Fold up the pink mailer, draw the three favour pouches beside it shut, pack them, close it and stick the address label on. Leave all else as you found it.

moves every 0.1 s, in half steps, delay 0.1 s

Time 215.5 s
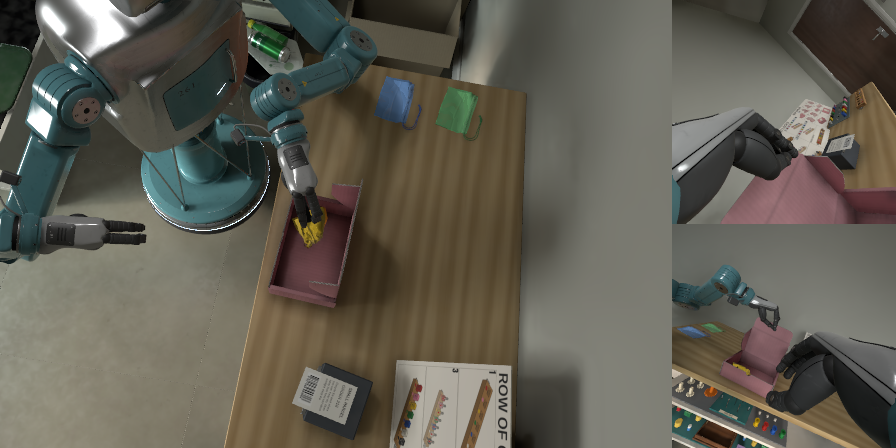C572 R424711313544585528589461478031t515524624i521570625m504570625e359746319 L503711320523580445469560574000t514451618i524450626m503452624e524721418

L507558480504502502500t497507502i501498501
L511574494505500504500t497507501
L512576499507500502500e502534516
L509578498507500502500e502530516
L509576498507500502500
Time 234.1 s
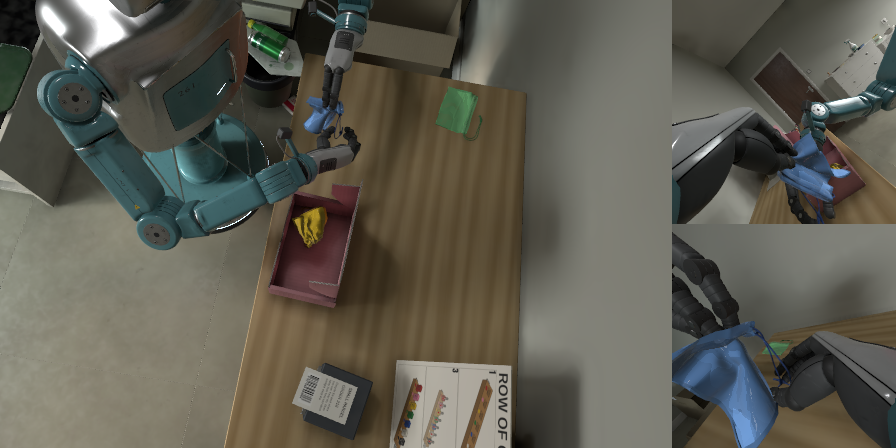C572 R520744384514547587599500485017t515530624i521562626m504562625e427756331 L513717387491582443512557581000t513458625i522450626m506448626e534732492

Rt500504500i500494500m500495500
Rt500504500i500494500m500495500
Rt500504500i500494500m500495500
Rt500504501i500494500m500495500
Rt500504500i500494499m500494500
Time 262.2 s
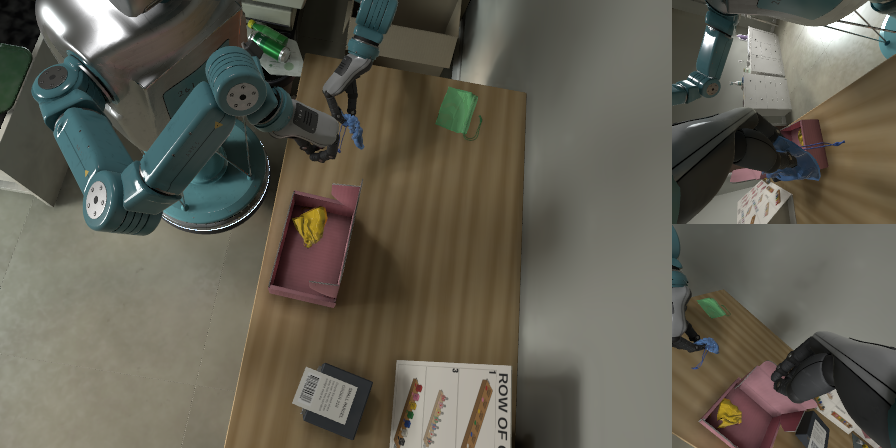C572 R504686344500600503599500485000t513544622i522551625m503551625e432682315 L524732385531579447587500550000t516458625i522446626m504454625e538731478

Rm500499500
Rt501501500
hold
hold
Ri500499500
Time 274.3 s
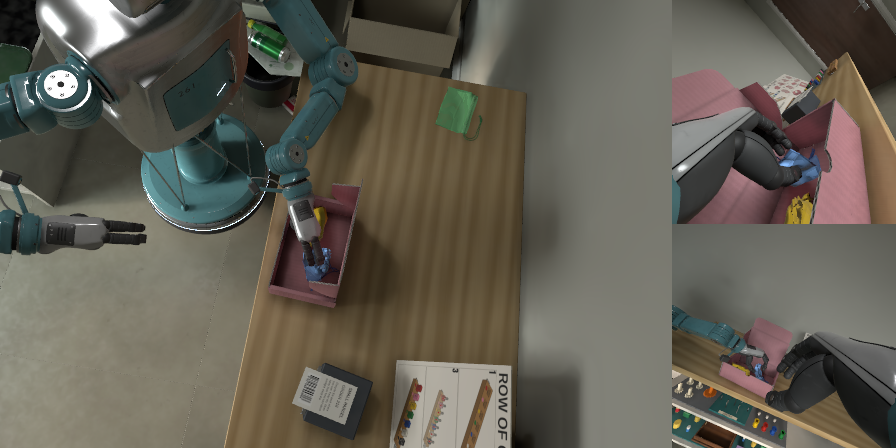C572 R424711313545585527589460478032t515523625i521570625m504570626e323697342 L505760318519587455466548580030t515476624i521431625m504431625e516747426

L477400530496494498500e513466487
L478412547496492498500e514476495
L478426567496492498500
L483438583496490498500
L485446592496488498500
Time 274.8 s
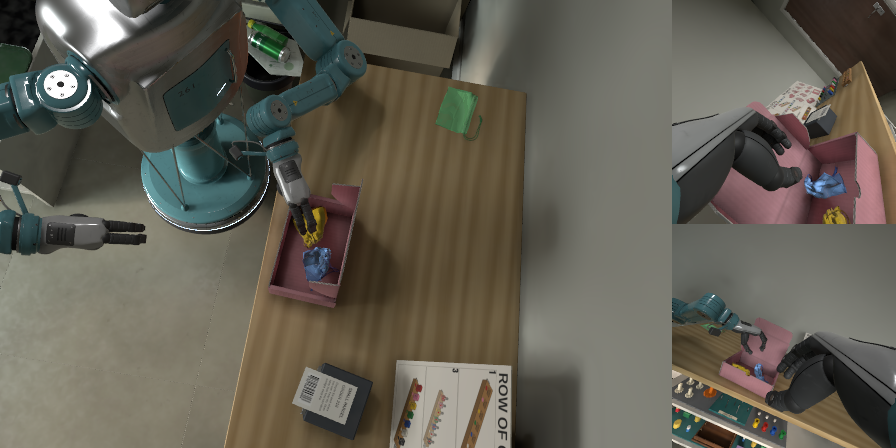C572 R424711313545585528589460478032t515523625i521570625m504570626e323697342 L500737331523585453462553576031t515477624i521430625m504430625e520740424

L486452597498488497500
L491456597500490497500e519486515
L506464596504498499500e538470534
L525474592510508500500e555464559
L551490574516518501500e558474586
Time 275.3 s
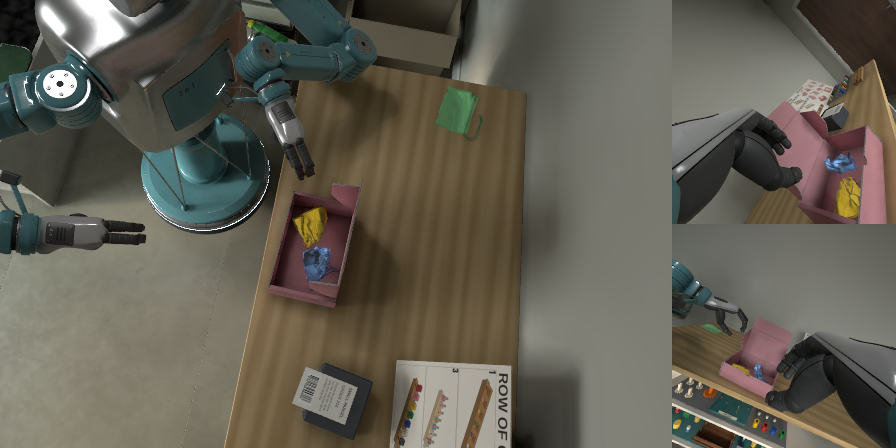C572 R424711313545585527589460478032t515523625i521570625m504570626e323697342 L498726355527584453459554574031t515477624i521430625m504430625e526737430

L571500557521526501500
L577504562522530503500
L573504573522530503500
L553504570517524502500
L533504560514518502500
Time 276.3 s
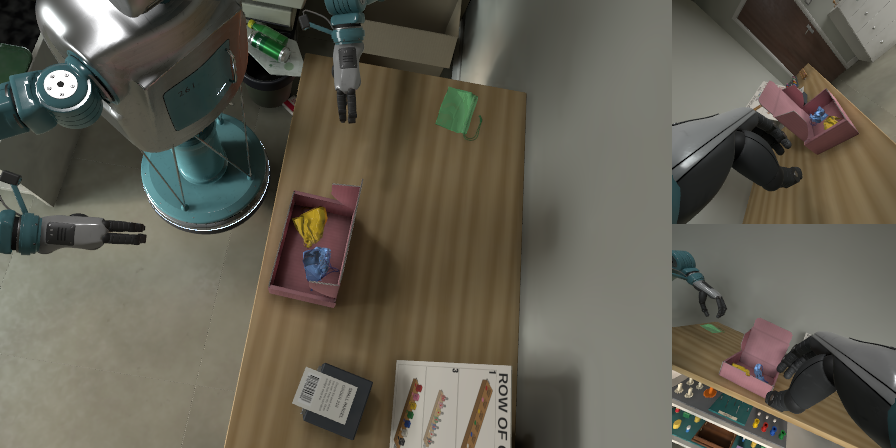C572 R424711313545585528589460478032t515523625i521570625m504570626e323697342 L523727391509596474494527596031t515477624i521430625m504430625e539728481

L557506582522530503500
L561506577522532503500
L563508576522532503500
L572510571521530501500
L583510560519526498500
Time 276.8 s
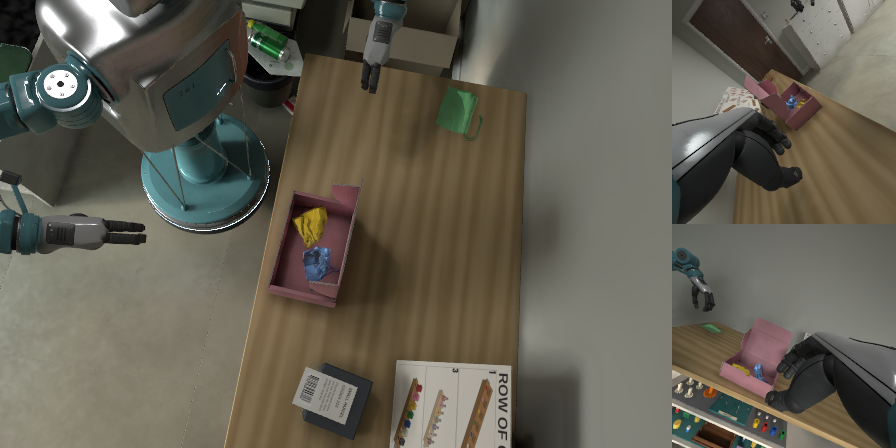C572 R424711313545585527589460478032t515523625i521570625m504570626e323697342 L537729413502600491521509597031t515477624i521430625m504430625e535721499

L595510538511518494500
L602510515506510491500
L604512498502504489500
L606510487499502486500
L606510484498500484500
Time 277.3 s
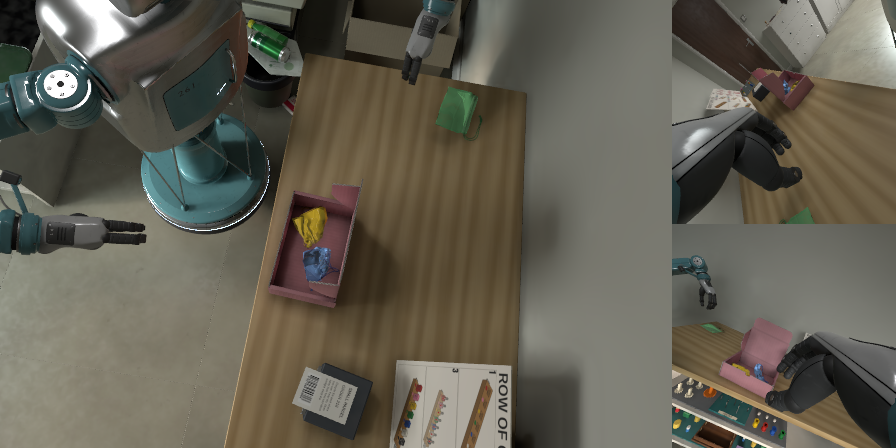C572 R424711313545585527589460478032t515523625i521570625m504570626e323697342 L563731420507600496532502595031t515477624i521430625m504430625e537721494

L607510482496500485500
L605510483496498485500
L598510483496498485500
L564506489
L525504493501500494500
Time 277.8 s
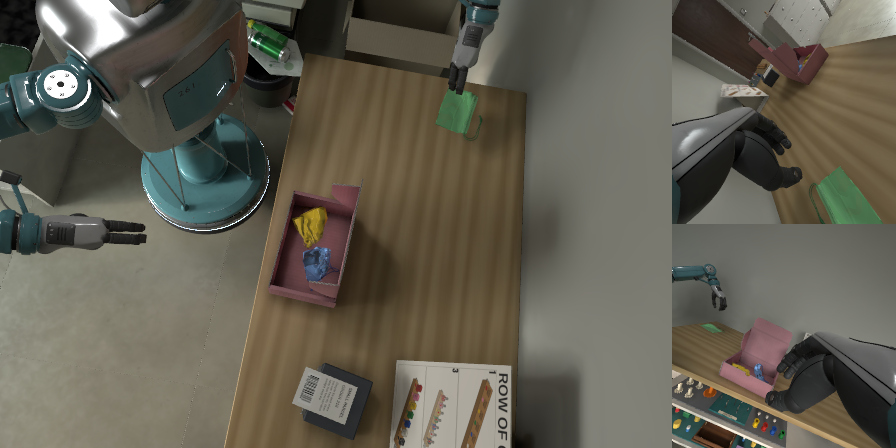C572 R424711313545585527589460478032t515523625i521570625m504570626e323697342 L589733416517598491532503595031t515477624i521430625m504430625e542718480

hold
hold
hold
R502504499 L500506497
R502516499e505520496 L502518499e504524495
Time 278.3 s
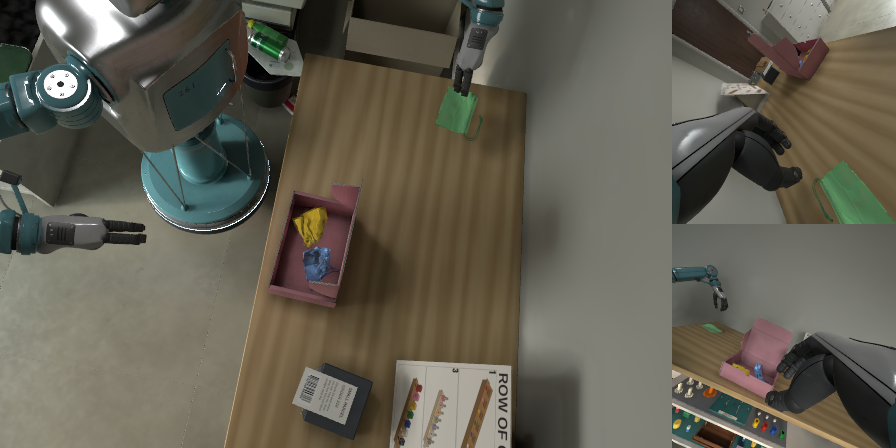C572 R424711313545585527589460478032t515523625i521570625m504570626e323697342 L591734416519598492533502595031t515477624i521430625m504430625e542718478

R503534498501500502500e508538497 L502536499e507550490
R503550498e507548500 L503554498501500502500e508566491
R503556498e505550504 L503556498e508566494
R500550500e506548505 L500550500e508562497
R499542498e506546505 L497542500e509556498
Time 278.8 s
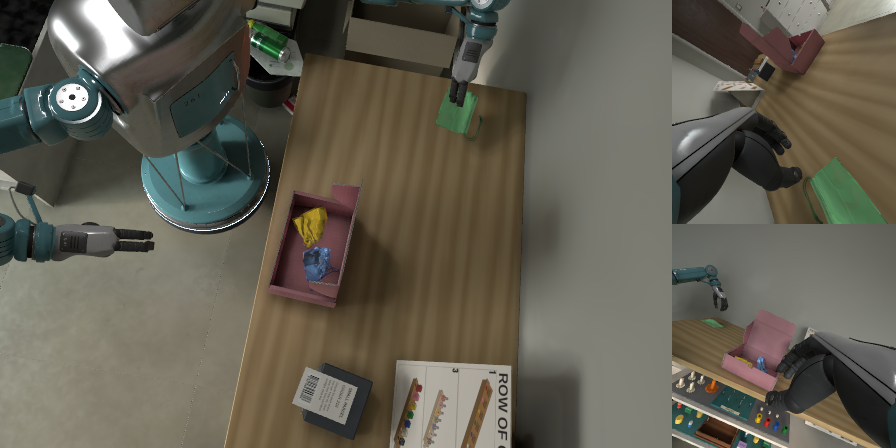C572 R425722313544585528589461478032t515523625i521570625m504570626e325706342 L591745415518598492532501595031t515477624i521430625m504430625e543730476

R500538500e506546505 L500538500e509552498
R498536501e506546505 L500538500e509552498
R497538502e506548508 L500536503e509552498
R497532502e508550507 L498528501e510548497
R497518502e506542505 L498514501e510536497
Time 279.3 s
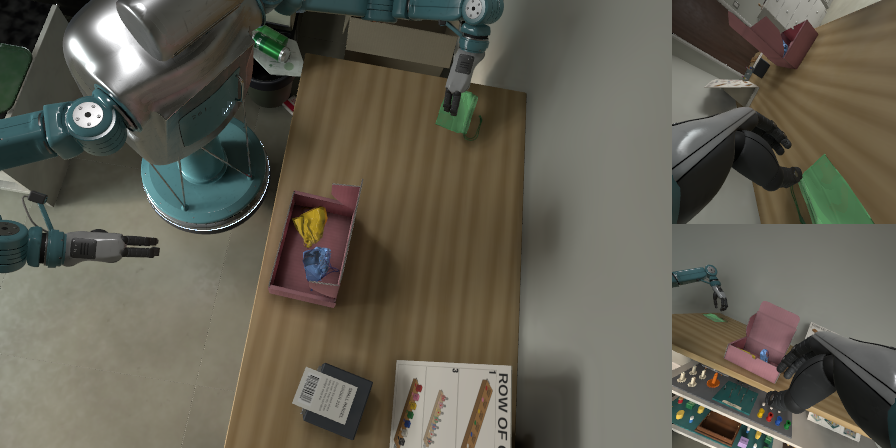C572 R424732313544585528589461478032t515523625i521570625m504570626e326718344 L591755415519598492532501595031t515477624i521430625m504430625e546744476

R498504501499500498500e503522500 L498502501499500498500e506516498
hold
hold
hold
hold
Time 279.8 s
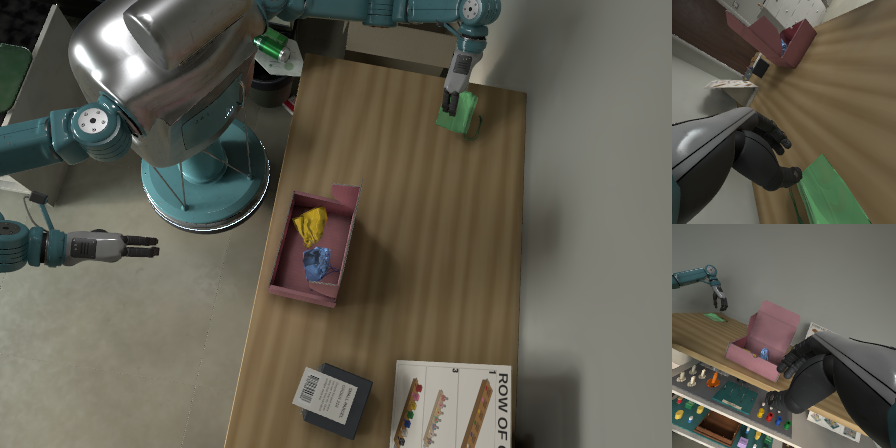C572 R424733313545585527589460478032t515523625i521570625m504570626e327724345 L591756416519598492532502595031t515477624i521430625m504430625e547749476

L522512496506500511500
L542524493510500523500
L552532488511500527500
R500500500 L547530489511500524500
L530518493508500514500
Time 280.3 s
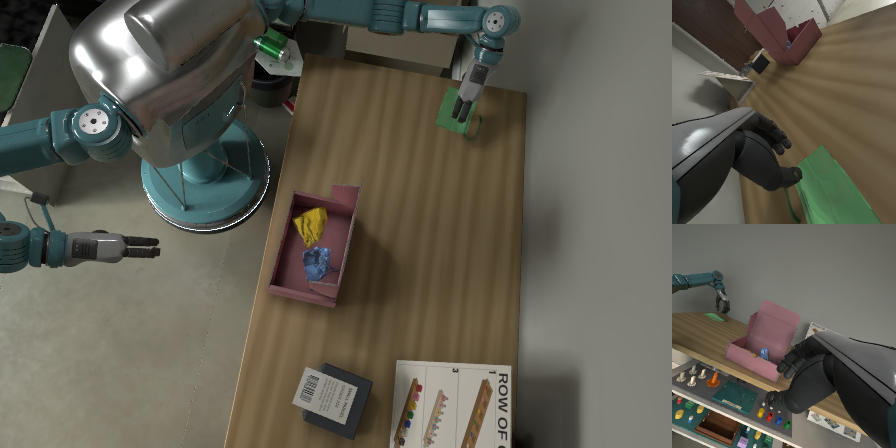C572 R424734313545585527589460478032t515523625i521570625m504570626e327724345 L599761414504600497532501595031t515477624i521430625m504430625e549743466

hold
hold
L501500502
hold
L501514502
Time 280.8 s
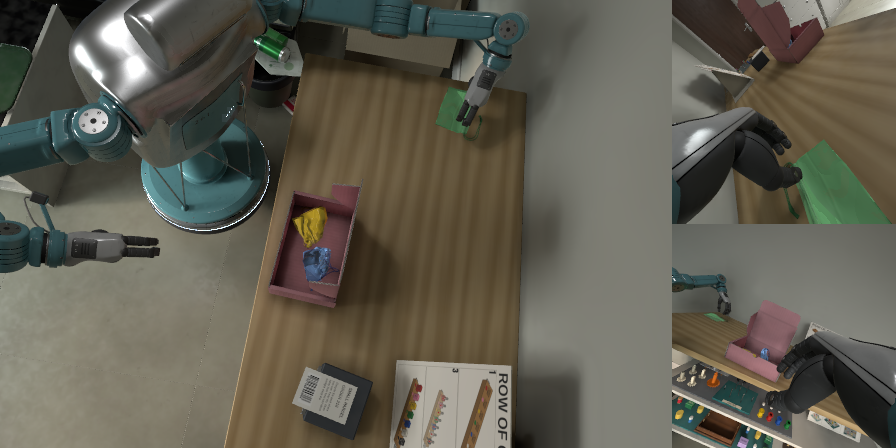C572 R424734313545585527589460478032t515523625i521570625m504570626e327724345 L601763414500600500532500595031t515477624i521430625m504430625e551737459

L502550506
L503572508
L502556506
L501528502
L500514500500500500500
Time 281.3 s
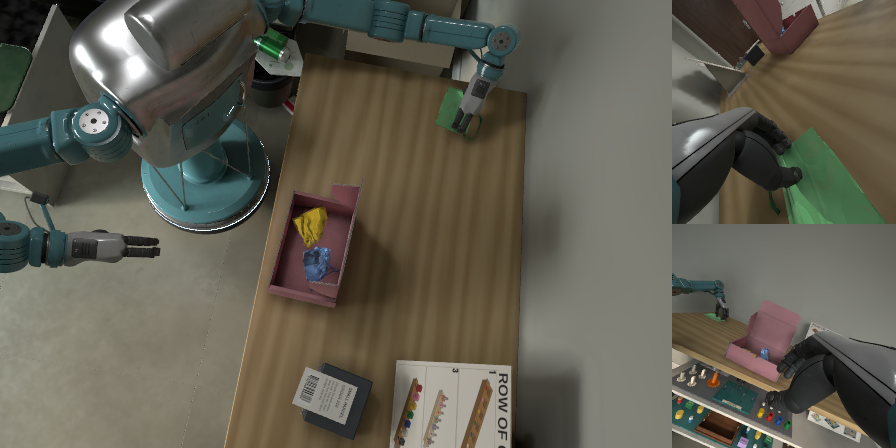C572 R424734313545585527589460478032t515523625i521570625m504570626e327724345 L601774415500600500532500595031t515477624i521430625m504430625e550743461

L500514500
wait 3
Li500499501
Lt500499501
L500506500m500499501
L500508500t500496500i500504500m500504500
Lt500494500i500506500m500505500
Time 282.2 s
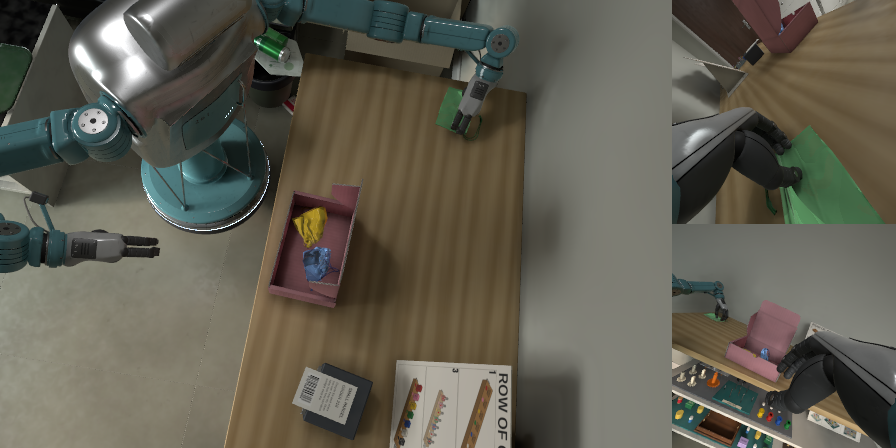C572 R424734313545585527589460478032t515523625i521570625m504570626e327724345 L601775415500600500532500595031t515476625i521431626m504430625e549744461

Lt500493500i500506500m500505500
Li500506500m500505500
Lt500494500i500506500m500505500
Lt501493500i500506500m500505500
Lt501493500i500506500m500505500
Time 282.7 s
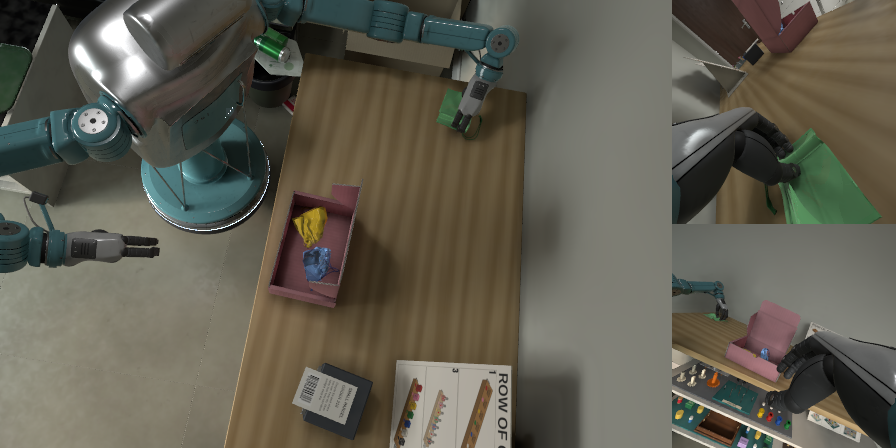C572 R424734313545585527589460478032t515523625i521570625m504570626e327724345 L601775415500600500532500595018t514471625i521439626m504438625e549744461

Lt501492499i500506500m500505500
Lt500492499i500507500m500505500
Lt500492499i500507499m500506500
Lt500494500i500507499m500506500
Lm500506500
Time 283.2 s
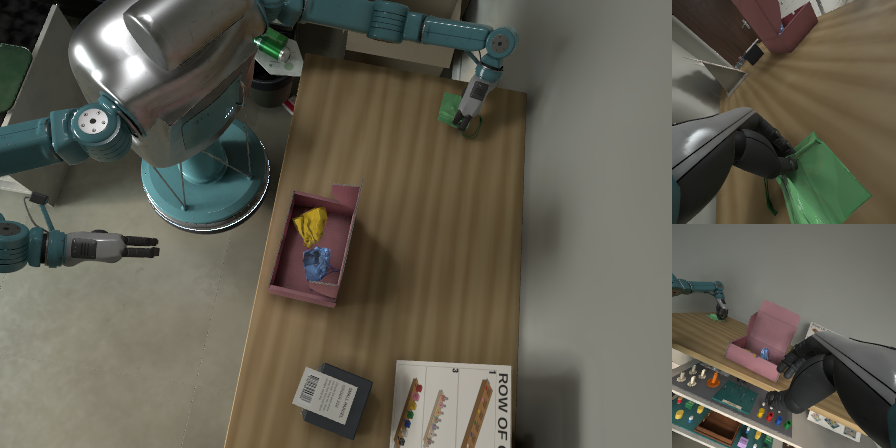C572 R424734313545585527589460478032t515523625i521570625m504570626e327724345 L601775415500600500532500595001t515462625i521448626m504445626e549744461

Lt500498499i500503499m500506499
Lt501486495i499510496m500504497
Lt503472489i498519492m501508495
Lt505461480i496526487m501511493
Lt506460479i497526486m501512493
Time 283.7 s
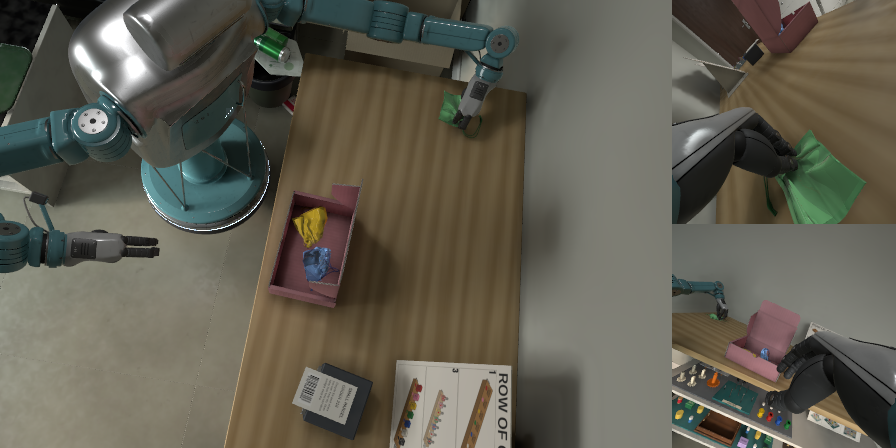C572 R424734313545585527589460478032t515523625i521570625m504570626e327724345 L601775415500600500532500595000t514463625i521450625m504450625e549744461

Lt506460479
L501504502
L500494500
L500484500
L500474500
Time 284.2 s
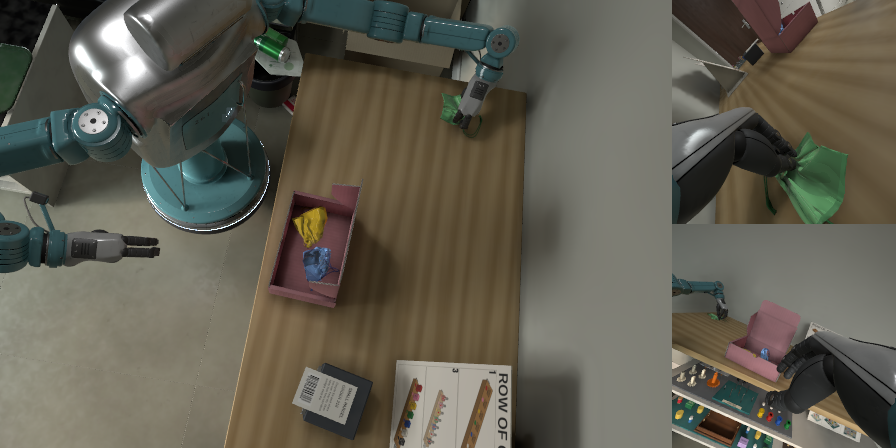C572 R424734313545585527589460478032t515523625i521570625m504570626e327724345 L601775415500600500532500595000t513461625i521451625m502451624e550744461

L493464500
L471446505
L450426508e498502547
L440420510e499486558
L448432507e499478551
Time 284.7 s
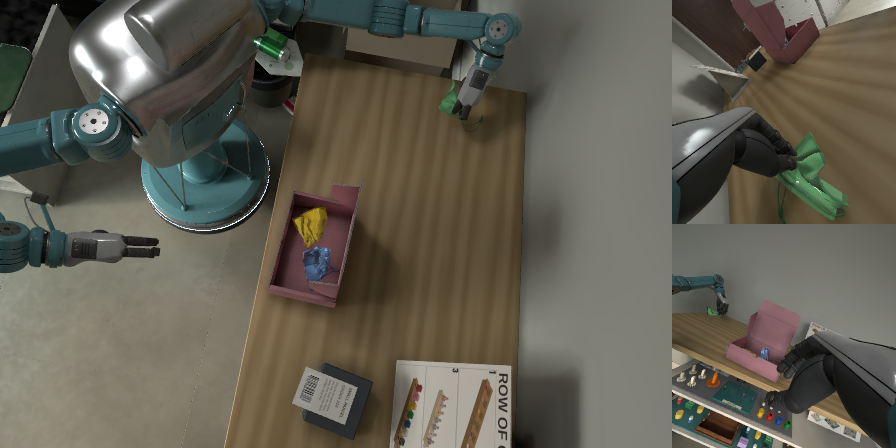C572 R424734313545585527589460478032t515523625i521570625m504570626e327724345 L596763416501600500532500595000t513461625i521451625m502451624e550743466

L471462505e499484528
L491490502
hold
hold
hold
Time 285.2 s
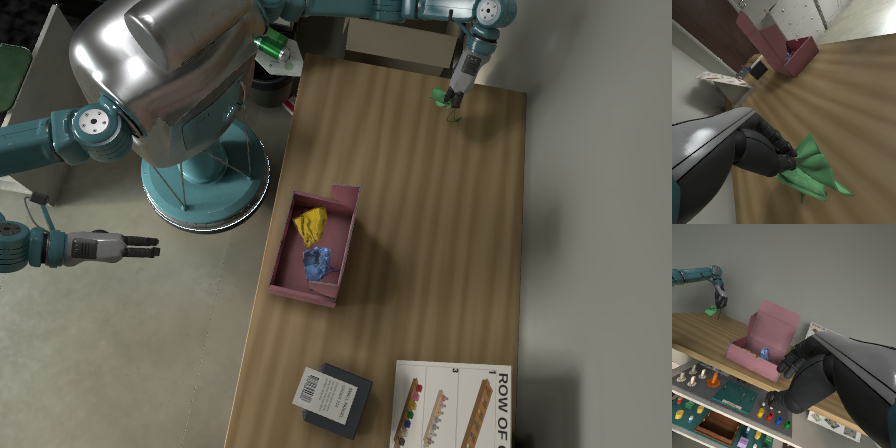C572 R424734313545585527589460478032t515523625i521570625m504570626e327724345 L589754417500600500532500595000t513461625i521451625m502451624e549739473

hold
hold
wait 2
R500496500 L500494500
R498482501e496488498 L498480501e496488491
R497466502e494472495 L498462501e491472484
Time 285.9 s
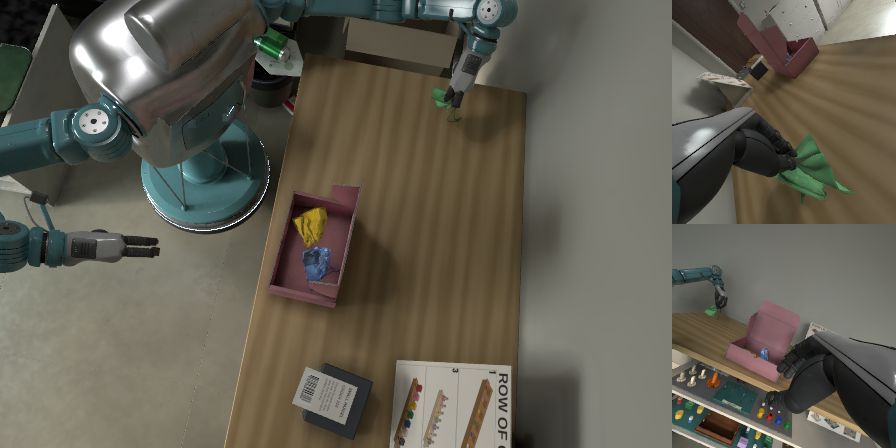C572 R424733313545585527589460478032t515523625i521570625m504570626e327724345 L589753417500600500532500595000t513461625i521451625m502451624e549739473

R495452504499500498500e492460493 L497448502499500498500e488458481
R498446501e493454490 L498446501e488450481
R500450500e494452489 L500452500e488448484
R502456499e494452492 L500456500e487448487
R500456500e494452492 L500458500e487448487
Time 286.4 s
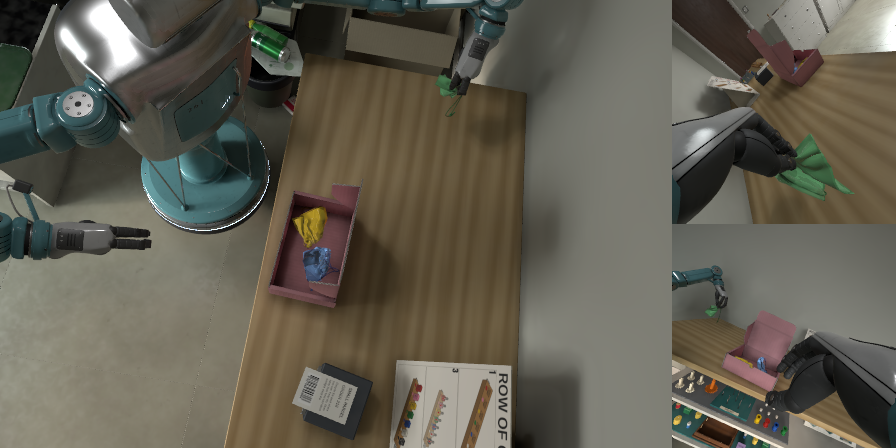C572 R423720314545585527589459478032t515523625i521570625m504570626e325714343 L589740417500600499532501595000t513461625i521451625m502451624e547728468

R502456499e496450491 L502458499e488446484
R502462499e495450494 L502464496e488448484
R503474498501500502500e495452494 L502476496503500500500e487454487
R503490498e498470497 L502492499e492476489
hold
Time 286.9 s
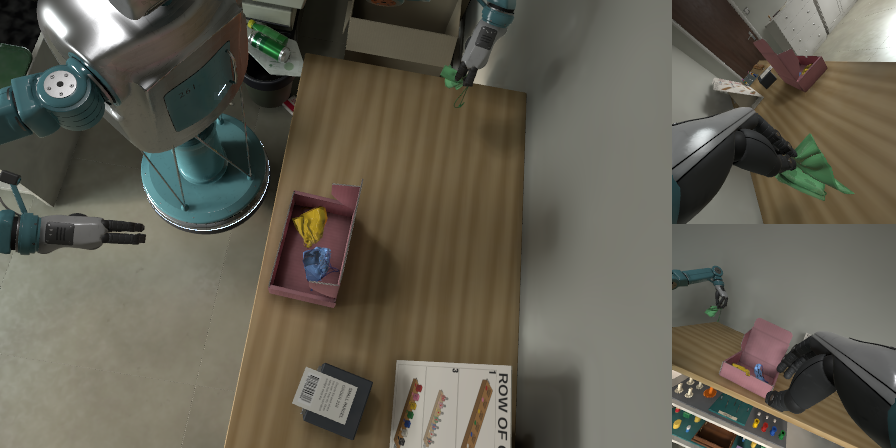C572 R424711313545585528589460478032t515523625i521570625m504570626e324702341 L589731417500600500532500595000t513461625i521451625m502451624e544715464

hold
hold
hold
hold
hold
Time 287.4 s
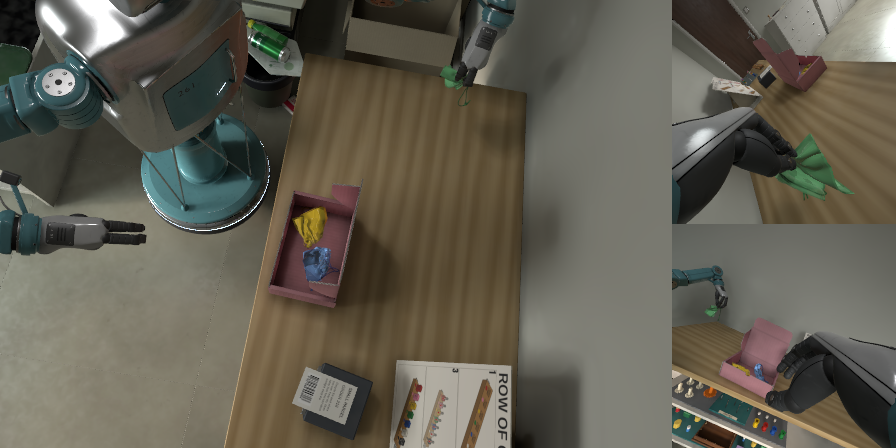C572 R424711313545585528589460478032t515523625i521570625m504570626e324700341 L589731417500600501532499595000t513461625i521451625m502451624e543714464

hold
hold
hold
hold
hold
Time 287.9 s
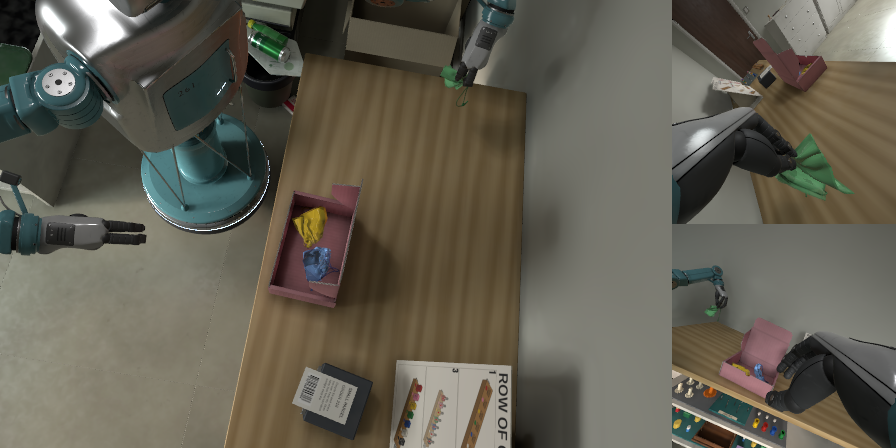C572 R424711313545585528589460478032t515523625i521570625m504570626e324700341 L589731417500600501532499595000t513461625i521451625m502451624e543714464

hold
hold
R531512521508498504500 L464494505498498501500e497530535
R564524541518494507500 L424488513e493548573
R584530557523492507500 L398486518e487540595
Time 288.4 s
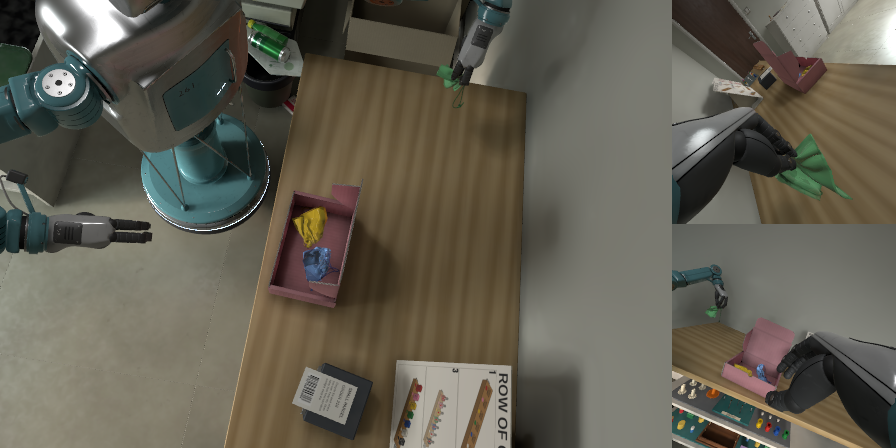C572 R428713316543585531590463478032t515523625i521570625m504570626e324700340 L584730417500600500531500595000t513461625i521451625m502451624e543716466

R588530559526492508500 L389486516e484516601
R588534559526492508500 L384484516e480506593
R590534559526494508500 L383484514
R592534561526494508500 L386484506494500505500
R592534561526492508500 L390482494488498507500
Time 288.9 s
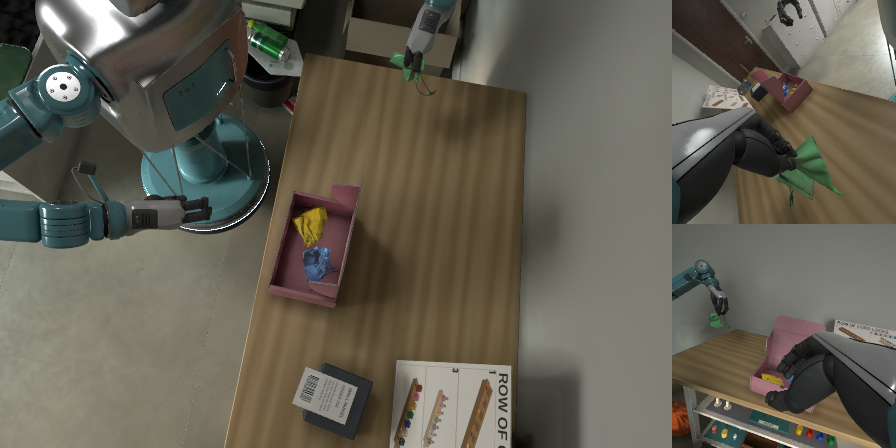C572 R451721332533578553594475477032t515523625i521570625m504570626e339700321 L556726421501600500531500595000t512461625i521451625m502451624e539722489

R589534560525492506500 L397482473479496509500
R590534559525494506500 L405482452470492510500
R590536559526494508500 L416482436463490511500
R592536561524494509500e615542463 L424482430461490512500
R592536561524494509500 L428484429461490512500
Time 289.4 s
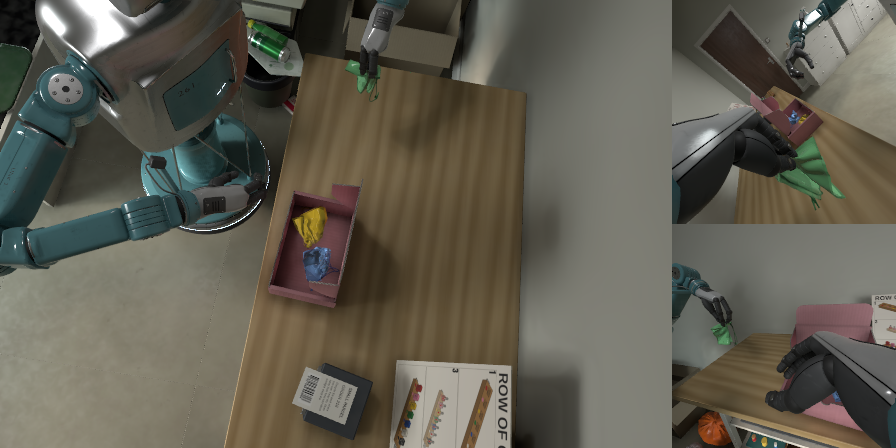C572 R474730349523565572597488480032t515523625i521570625m504570626e366713304 L531722409496597477525524594000t512461625i521451625m502451624e535726496

R593534560525494506500 L430486428460490510500
R590538559526494508500 L433484425460490510500
R589538558524494509500 L438484422460490510500
R564526541516496505500 L456488443470492507500
R530512520507498502500 L479494473484496505500
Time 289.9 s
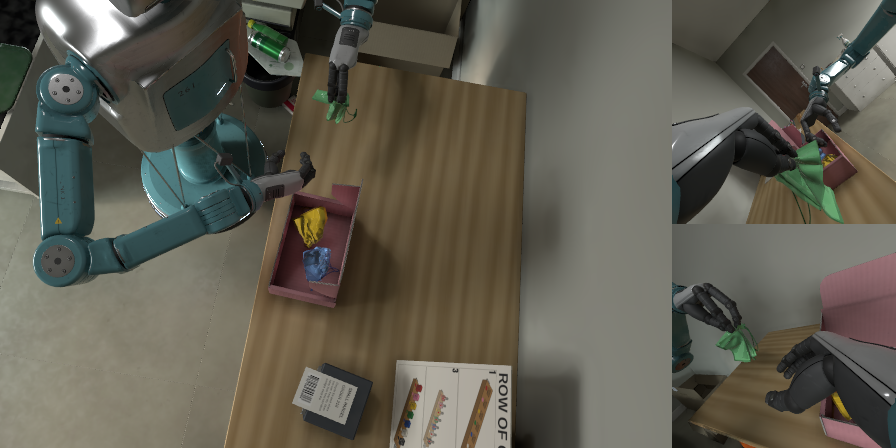C572 R496738366513548586599500485032t515523625i521570625m504570626e396724301 L514718389491584446514554583000t512461625i521451625m502451624e533737489

hold
L499498498
R500502497
hold
hold
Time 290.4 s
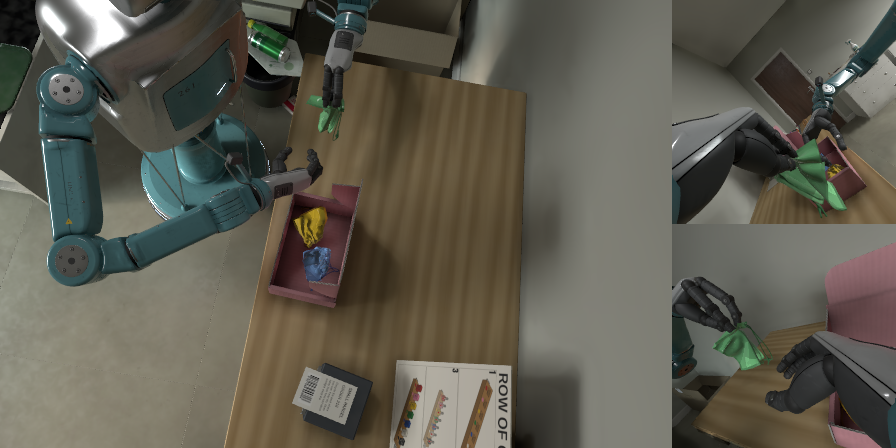C572 R498739367513547587599500485032t515523625i521570625m504570626e400726302 L513717387491582443512558581000t512461625i521452625m502451624e533740486

hold
hold
hold
hold
hold
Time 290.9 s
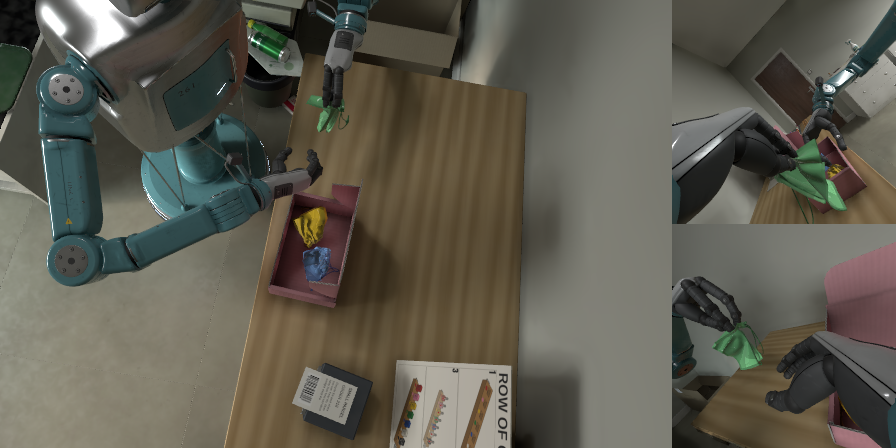C572 R498739367513547587599500485032t515523625i521570625m504570626e400726302 L513717387491581443512558581000t512461625i521452625m502451624e533740486

hold
hold
hold
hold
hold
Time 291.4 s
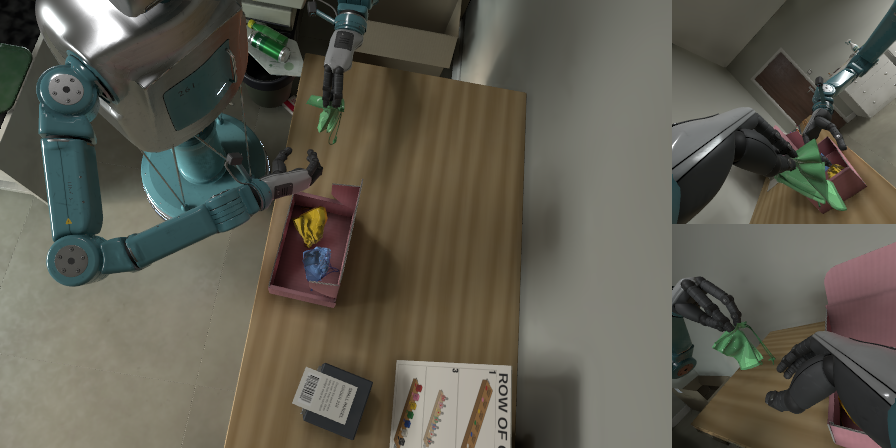C572 R498739367513547587599500485032t515523625i521570625m504570626e400726302 L513717387491581443512558581000t512461625i521452625m502451624e533740486

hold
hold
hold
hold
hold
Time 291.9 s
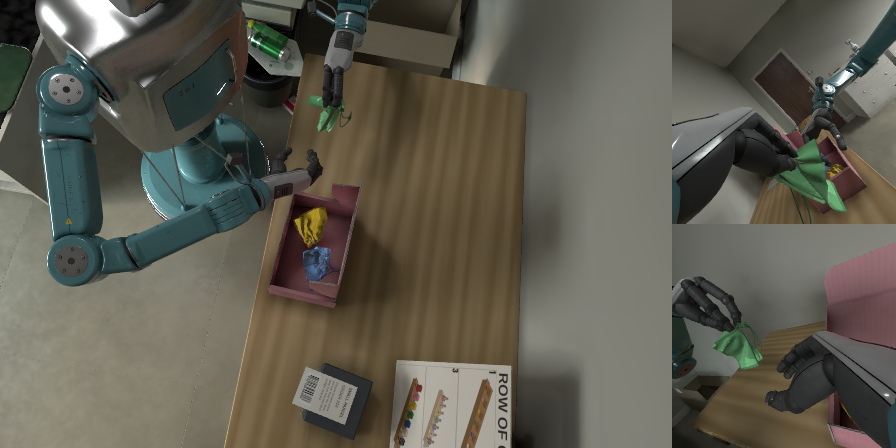C572 R498739367513547587599500485032t515523625i521570625m504570626e400726302 L513717387491581443512558581000t512461625i521452625m502451624e533740486

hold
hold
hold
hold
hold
